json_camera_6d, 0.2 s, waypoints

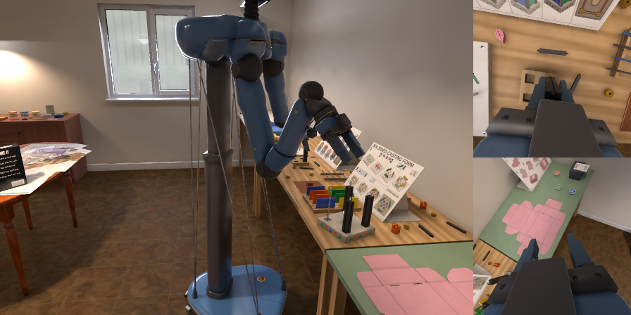R 328 -6 873, 46 84 -28, -75 21 -63, 60. L 483 -58 2122, 34 89 31, 5 31 -95, 28. Base. Camera 1523, 1 -95 -31
{"right": {"position": [0.328, -0.006, 0.873], "rotation": [0.474, -0.498, -0.726, -0.749, 0.206, -0.630], "gripper": 0.060}, "left": {"position": [0.483, -0.058, 2.122], "rotation": [0.940, -0.335, -0.060, 0.050, 0.311, -0.949], "gripper": 0.028}, "base": [0.000, 0.000, 0.000]}

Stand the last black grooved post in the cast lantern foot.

{"right": {"position": [0.328, -0.005, 0.873], "rotation": [0.474, -0.498, -0.726, -0.749, 0.206, -0.630], "gripper": 0.060}, "left": {"position": [0.484, -0.082, 2.114], "rotation": [0.940, -0.335, -0.060, 0.051, 0.311, -0.949], "gripper": 0.012}, "base": [-0.001, 0.000, 0.000]}
